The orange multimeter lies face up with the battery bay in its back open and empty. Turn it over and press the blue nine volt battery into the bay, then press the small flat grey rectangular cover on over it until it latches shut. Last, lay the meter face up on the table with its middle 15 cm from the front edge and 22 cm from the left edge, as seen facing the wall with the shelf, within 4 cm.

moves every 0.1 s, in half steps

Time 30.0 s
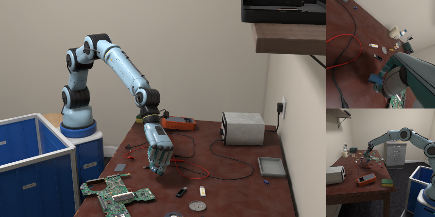C521 R494678562477596485562503422011t519535648i518575649m508552580r488549571l475548564e427590679

R496504501468512533500
R501508501468506539500
R506510503469502540500
R507512502469502543500
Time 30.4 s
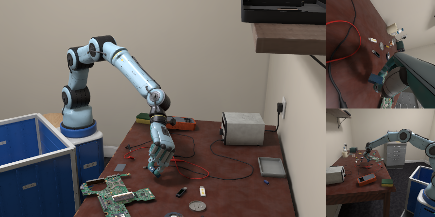C521 R492678562456585470557500418011t519535648i518575649m508552580r488549571l475548564e432593682

R506512503469500543500
R506514503469500543500
R506514503469500543500
R508516503470500542500
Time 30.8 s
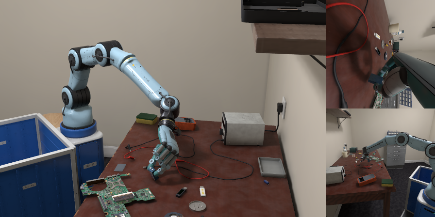C521 R492680562439567458557500418011t519535648i518575649m508552580r488549571l475548564e438600684

R507516504472500537500
R508514506478500532500
R511514509485500522500
R515512510493500510500t500504500
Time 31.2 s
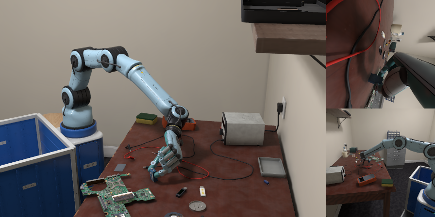C521 R493681562428549451556500417011t519535648i518575649m508552580r488549571l475548564e444606684

R522508515502500496500i500496499
R524506516509500486500m500500501r500500501l500500501
R524504516518500475500
R519506515524500467500t501504499
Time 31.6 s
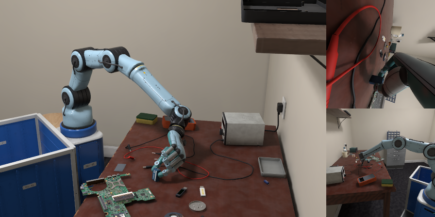C521 R497683565430554452557500418011t518535649i518575649m508552580r488549571l474548564e445606685

R514506509528500463500
R508506506528500460500
R506504503528500460500
R503504503530500458500
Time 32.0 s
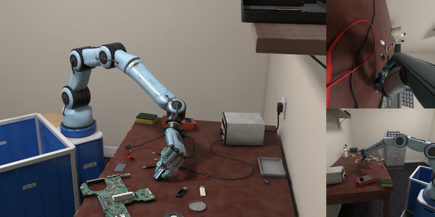C521 R499685567442571460556500417011t519535648i518575649m508552580r488549572l474548565e441601685

R500504500530500458500t501505499
R500504500527500461500i501495499
R499500499521500467500m499500499r500501499
R500502500516500476500l501500499
